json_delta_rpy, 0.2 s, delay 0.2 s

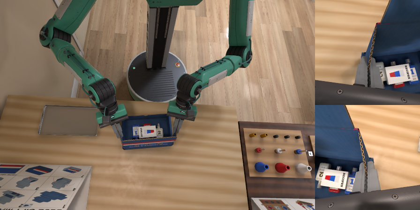R 669 -299 1026, 62 16 -77, 25 -97 0, 2. L 676 -62 1027, 61 -20 -77, -32 -95 0, 2. Base. Camera 821 -217 1791, -32 11 -94, 13 99 7

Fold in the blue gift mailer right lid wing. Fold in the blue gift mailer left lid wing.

{"right": {"position": {"x": -7.8, "y": 7.7, "z": -4.8}, "rotation": {"roll": 1.0, "pitch": -4.8, "yaw": -8.7}, "grip": 0.00}, "left": {"position": {"x": -7.8, "y": -7.0, "z": -4.7}, "rotation": {"roll": -1.0, "pitch": -4.3, "yaw": 8.6}, "grip": 0.00}}
